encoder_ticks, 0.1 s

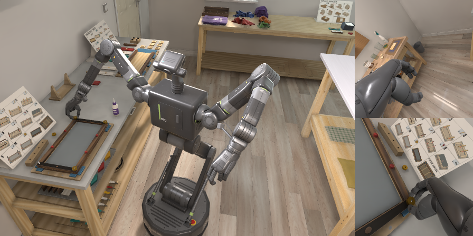R joints 19 131 -77 109 65 2 66, 199 -661 58, 0 0 -100, 81 -59 0, 16, tips 14 31 124, 24 63 125, 5 60 124, -10 40 58, -21 40 53. L joints 21 147 -27 120 -20 37 146, 331 393 271, 0 0 -100, -95 30 0, 46, tips 15 -16 124, 24 -77 125, 6 -77 125, -10 -40 66, -22 -39 60. Torso joints 296. Base. Camera 1015 607 1119, -68 -40 -62, -52 85 1
2261,3541,1173,3284,2783,2067,2794,16,14,31,124,24,63,125,5,60,124,-10,40,58,-21,40,53,2290,3715,1744,3410,1824,2469,3713,46,15,-16,124,24,-77,125,6,-77,125,-10,-40,66,-22,-39,60,296,0,0,2048

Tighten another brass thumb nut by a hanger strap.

2422,3519,1164,3328,2726,1844,2896,2,18,39,122,23,57,124,7,60,124,-10,41,56,-21,41,52,2291,3715,1744,3408,1825,2470,3713,46,15,-16,124,24,-76,125,6,-77,125,-10,-40,66,-21,-39,59,295,0,0,2048
